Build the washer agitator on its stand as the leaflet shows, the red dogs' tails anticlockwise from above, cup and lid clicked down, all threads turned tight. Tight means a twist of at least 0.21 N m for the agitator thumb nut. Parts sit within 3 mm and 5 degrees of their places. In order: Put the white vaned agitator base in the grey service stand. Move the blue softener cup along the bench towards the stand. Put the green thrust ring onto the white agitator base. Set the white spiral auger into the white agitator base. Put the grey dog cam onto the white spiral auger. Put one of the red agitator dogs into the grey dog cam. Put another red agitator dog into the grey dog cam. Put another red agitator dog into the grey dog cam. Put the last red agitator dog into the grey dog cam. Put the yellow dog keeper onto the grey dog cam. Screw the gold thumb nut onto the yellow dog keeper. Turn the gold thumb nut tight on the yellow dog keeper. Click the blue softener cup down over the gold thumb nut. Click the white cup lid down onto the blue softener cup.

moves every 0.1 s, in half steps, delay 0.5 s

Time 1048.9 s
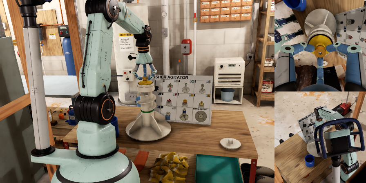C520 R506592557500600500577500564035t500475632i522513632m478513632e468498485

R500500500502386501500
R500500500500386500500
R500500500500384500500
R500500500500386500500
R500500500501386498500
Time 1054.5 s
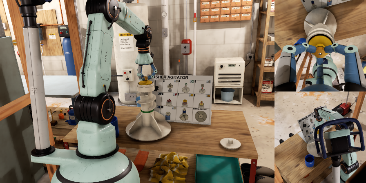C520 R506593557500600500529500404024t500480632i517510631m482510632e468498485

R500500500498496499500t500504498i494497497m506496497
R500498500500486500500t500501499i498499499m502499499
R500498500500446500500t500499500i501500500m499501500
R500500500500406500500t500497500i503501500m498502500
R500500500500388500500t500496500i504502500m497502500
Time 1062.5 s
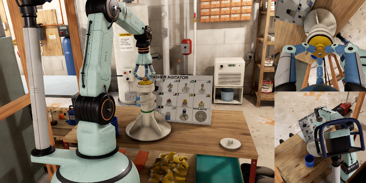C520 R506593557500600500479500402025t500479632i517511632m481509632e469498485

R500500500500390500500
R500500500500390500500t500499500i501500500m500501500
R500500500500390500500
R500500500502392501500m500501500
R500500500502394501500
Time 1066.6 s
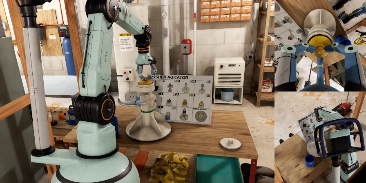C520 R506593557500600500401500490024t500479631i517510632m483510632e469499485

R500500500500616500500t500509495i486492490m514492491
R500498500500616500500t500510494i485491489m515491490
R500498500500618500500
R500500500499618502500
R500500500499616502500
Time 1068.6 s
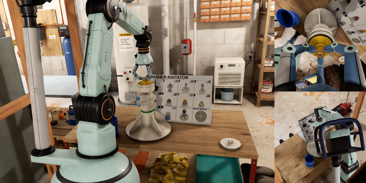C520 R506593557500600500599500487024t500480631i518508632m484511631e469499485

R499500502500514500500
R499500502500514500500i482494489m512488490
R499500502500514500500
R499500502501512498500
R499500502501512498500
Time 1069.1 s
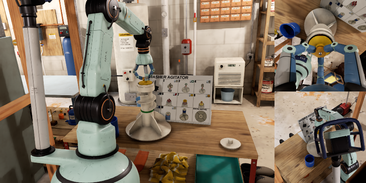C520 R506593557500600500591500458024t500480631i518508632m484511631e469499485

R499500502500512500500t500511493i482495488m511486489
R500500500500512500500
R500500500500514500500
R500500500500500500500
hold
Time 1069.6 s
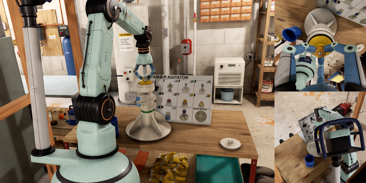C520 R506593557500600500585500448024t500480631i519507632m485512631e468498485

hold
Ri482496488m511485489
hold
Rt500510494i484494490m512489491
Rt500505497i492498496m505494496
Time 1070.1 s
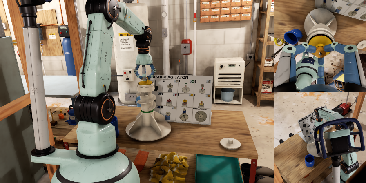C520 R506593557500600500583500444024t500479631i518508632m484511631e469499485

Rt500499500i500500501m500500501
Rt500497500i502501500m498501500
Rt500495500i503502500m496502500
Rt500495501i504504500m494502500
Ri504505500m494502500
Ri502504501m496501501
hold
R500488500i500501500
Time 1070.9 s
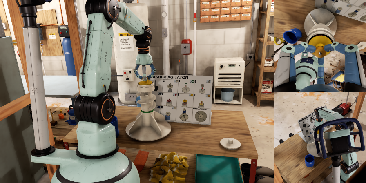C520 R506593557500600500583500444029t500476632i521509632m482512632e469498485

R500470500
R500464500
R500470500
R500482500
R500492500
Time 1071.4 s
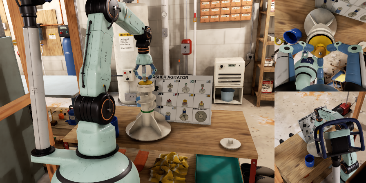C520 R506592557500600500582500443039t500473633i524514633m477514633e468498485

hold
hold
R479490503t500498500i502501500m498501500
R452482504t500493504i512507511m487507511
R416484504t500483512i518511513m481511513
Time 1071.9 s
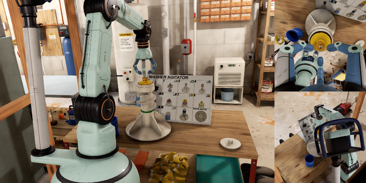C520 R506586557500600500582500443039t500473633i524514632m477514633e467498483

R390492503t500471512i528516511m470517511
R379512498t500469509i524514505m476514505
R381536495499502502500t500479503
R391564490
R402586485t500496500
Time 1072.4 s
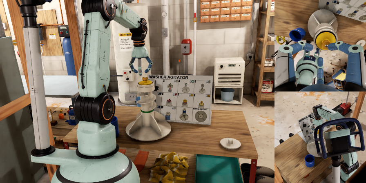C520 R495583558500600500582500443059t500465638i534520642m466520642e464496480

R420604480t500498500
R436614477502502501500
R451616477
R460608478
R471590486
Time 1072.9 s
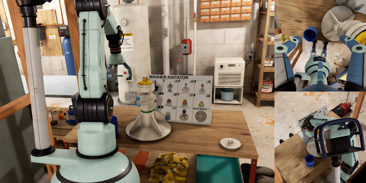C520 R464595556501600500582499443116t500435647i557533647m442533647e460495477

R478574493
R488554497500502500500
R496536499
R499518502
hold
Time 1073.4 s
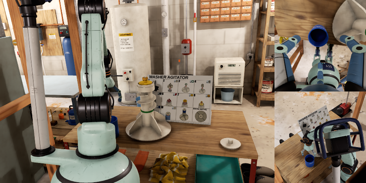C520 R451625550501600500581500442117t500433647i558533647m442534647e458500490

hold
hold
hold
hold
hold
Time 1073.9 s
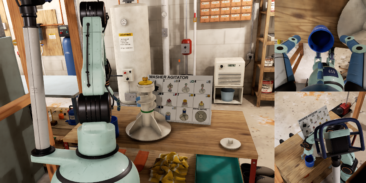C520 R449633550500600500581500441117t500433647i558533647m442534647e457503496

R503520499
R504542498
R503550499
R503550499
R503544499
R500534500
R500518500
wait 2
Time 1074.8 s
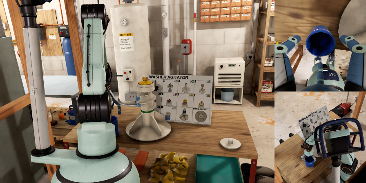C520 R450642550500600500581500441117t500433647i558533647m442534647e457507504

R500500500
Rt500507500i495497500m504497500
Rt500513500i490494500m510494500
Ri490494500
Ri490494500m510494500
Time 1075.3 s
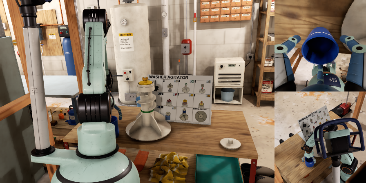C520 R450648550500600500581500441117t500433647i558533647m442534647e456510507

Rt500501500i496498500m504498500
Rt500492500i499499500m501500500
Rt500503500i487493499m513493499
Rt500515499i474486496m525485496
Rt500524497i466481491m533481492
Rt500522498i468483492
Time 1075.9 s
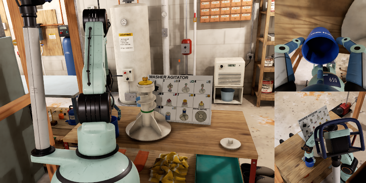C520 R450648550500600500581500441095t500445647i547527647m451528647e456510507

Rm533484493
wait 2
R500476500
R502448501
R512418501
R524398504
R533388508
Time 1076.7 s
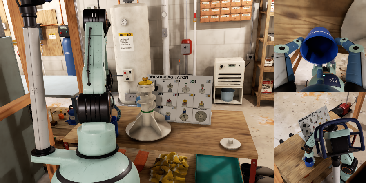C520 R450648550500600500581500441091t500444647i545524647m454525647e456510507

R540384512
R539380514
R534378513
R533380512
R533380512
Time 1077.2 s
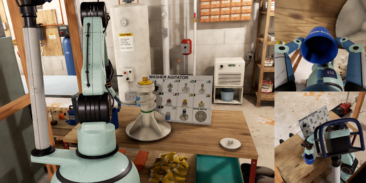C520 R454628551500600500581500441091t500444647i545524647m454525647e459500490

R535382512
R541384511
R554388509
R569402508
R591424508500498500500
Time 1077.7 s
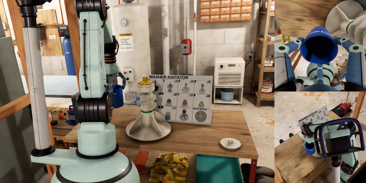C520 R464595554500600500581500441091t500444647i545524646m454525647e460494474

R603448508i468485492
R601472507
R592494503
R574506501
R555514501
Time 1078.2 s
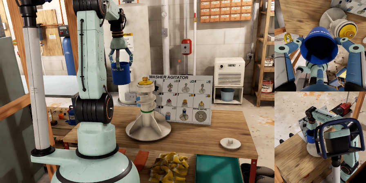C520 R479565556500600500581500441091t500444647i545524646m454525647e461494472

R532526502
R515534503
R504532501
R500526500
R498514499
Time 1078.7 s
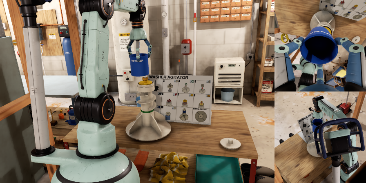C520 R503561557500600500581500442091t500444647i545524646m454525647e466496479

hold
hold
hold
hold
hold
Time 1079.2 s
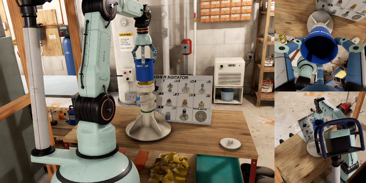C520 R506569558500600500581500442091t500444647i545524646m454525647e466497481

hold
R500502500
R504506498
R504508498
R501510498
R500510500
R500510500
R500510500
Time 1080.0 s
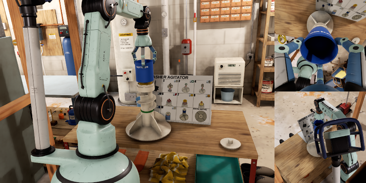C520 R507570557500600500581500442091t500444647i545524646m454525647e466497480

R500510500
R500510500
R500510500
R500510500
R500510500i467486492m532485493
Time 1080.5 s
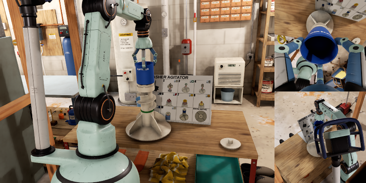C520 R507573557500600500581500442091t500444647i545524646m454525647e467497481

R500510500
R500510500
R500508500
R500498500
hold
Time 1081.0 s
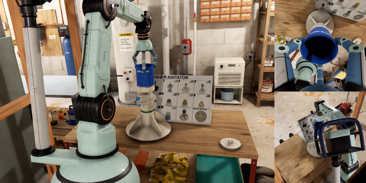C520 R507576557500600500581500442091t500444647i545525646m454526647e467497481

hold
hold
R500500500
hold
R500502500
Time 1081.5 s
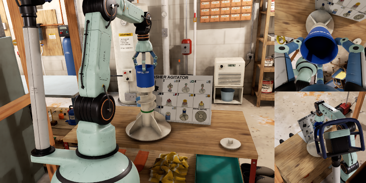C520 R507576557500600500581500442091t500444647i545525647m454526647e467497481

R500506500
R500510500
R500514500
R500518500
R500520500
R500522500i469483492m532483493
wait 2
R500514500
R500506500
R500500500
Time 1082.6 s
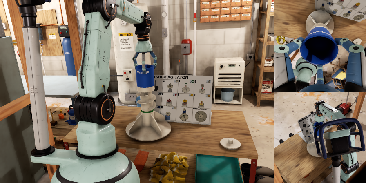C520 R507577557501600501581500442091t500444647i545525646m454526646e467497481

R500494500
R500494500
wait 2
Rt500511500i484492498m516491498
Rt500501500i500500501m500500501
Rt500498500i502501500m498501500
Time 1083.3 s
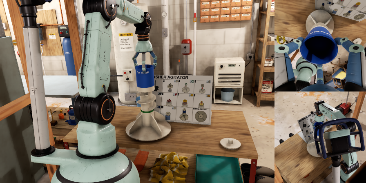C520 R507577557500600500581500442091t500444647i545524646m454525647e467497481

Rt500496500i503502500m497502500
Rt500492500i509506500m493505500
Rt500492500i508506500m493505500
Rt500497500m496504500
Rt500501499i501502499
R500488500t500503500
R500464500
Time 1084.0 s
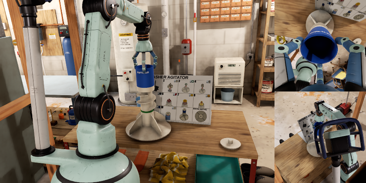C520 R507576557501600500581500442098t500440647i548526647m451527647e467497481

R500446500
R500436500
R500442500
R500454500
R500472500
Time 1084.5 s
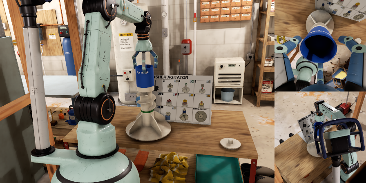C520 R507574557500600500581500442110t500437647i554531646m446531647e467497481

hold
hold
hold
R500500500
hold
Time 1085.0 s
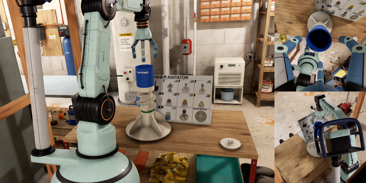C520 R507559557501600500581500442110t500437647i554531646m446531647e466496480

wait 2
R521502490t500511500i489494501m509495500
R546506478
R572518464i489494500m509495499
R592528456t500505500i490494499m509494500
R605536450t500504500i490494495m510494497
R607542449t500505499i490494491m510494494
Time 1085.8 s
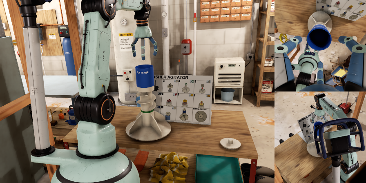C520 R507559557500600500581500442109t500437647i554531646m446531647e467496480

R608550447t500507499i488493487m510494490
R604556449t500512492i490494490m511494488
R603564451t500512491i492495495m510494492
R600570451t500512488i497498498m505497496
R595578455t500510493i497498500m503499499
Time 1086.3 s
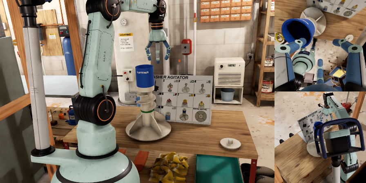C520 R531566546500600500581500442075t500450647i536521644m461522645e473498481

R588584458t500508496i498499500m503499500
R582590461t500504500i498499499m503499499
R579596461t500500501i491495495m510494495
R578602463t500501499i500500499m501499500
R574604465i502501501
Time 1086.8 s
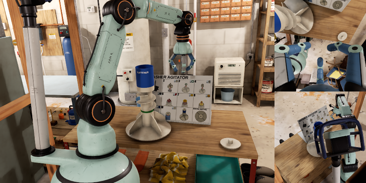C520 R559583531499600500581500442044t500467635i524514633m475514633e489504485

R571604466m496502502
R571604466
R573604467501502498500
R573604467
R565598471
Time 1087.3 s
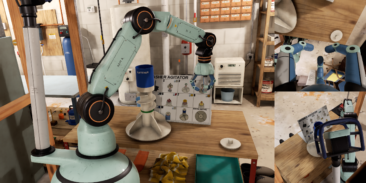C520 R581609520499600500581500442032t500473633i519511631m481511631e509517488

R555590475
R539580481
R525568488
R514550497
R506532502
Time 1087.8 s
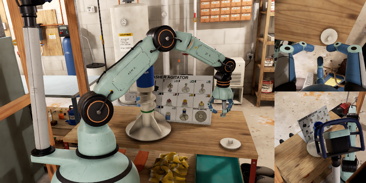C520 R602639510499600500581501441036t500474633i523513632m478513633e528537487

R502514501
R500504500
hold
hold
hold
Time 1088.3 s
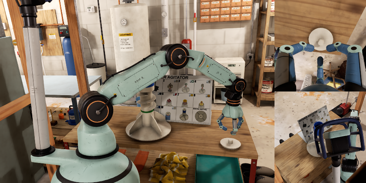C520 R609655507500600500581500441036t500474633i523513632m478513633e535550487

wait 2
R500518500
R498536499
R500542500
R500540500
R500538500
R500530500
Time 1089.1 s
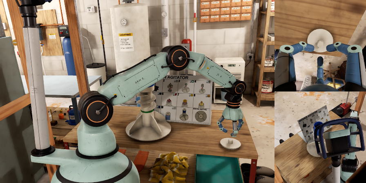C520 R609656507500600500581500441036t500474633i523513632m478513633e536551487

R500516500
R500504500
hold
hold
Rt500506500i495497500m504498500
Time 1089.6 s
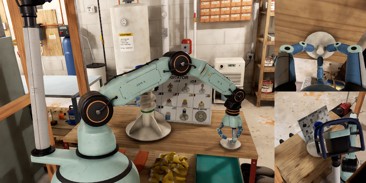C520 R608667507500600500581500441036t500474633i523513632m478513633e538558487

Ri491495500
Ri496498500m504498500
Rt500503500i496497500m504497500
Rt500503500i497498500m504497500
Rt500503500m504497500
Rt500501500i499500500m501500500
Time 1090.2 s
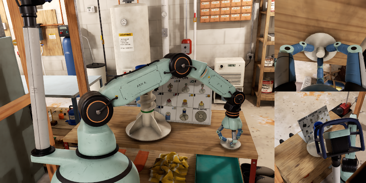C520 R608669507500600500581500441032t500477633i521512633m479512633e538558487

Rt500501498i496498497m504498497
Rt500504497i493496495m507496495
Rt500506496i491495493m509495493
Rt500505497m509495495
Ri492496495m508496495
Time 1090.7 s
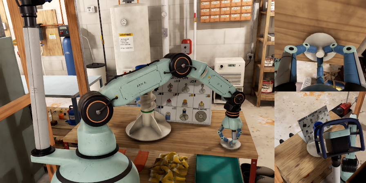C520 R608668507500600500581500441021t500481633i515509633m484509633e538558487

hold
hold
R500472500
R496442502
R477414509
R458396520
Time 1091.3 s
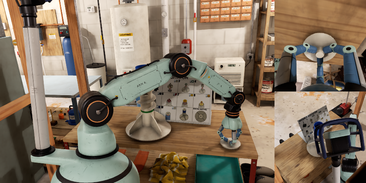C520 R608669507500600500581500441019t500482632i514508631m484508632e538558487

R442388529
R433392532
R429390534
R432390534
R433388535
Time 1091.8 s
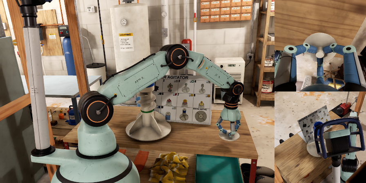C520 R604651509501600500581500441019t500482632i514508631m484508632e532544488

R433388535
R433388535
R433388535
R430390537
R424396538
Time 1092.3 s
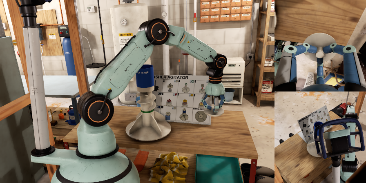C520 R586620518501600500581499441019t500482632i514508631m484508632e512520489

R416402543
R408410547
R402424550
R396434551
R391444555499498502500
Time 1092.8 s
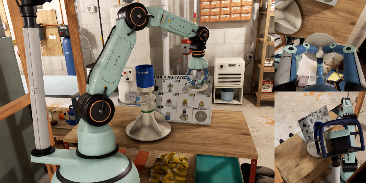C520 R566590528501600500581499441019t500482632i514508631m484508632e492506486

R387454557
R386466556
R391476552
R404486547
R420494540
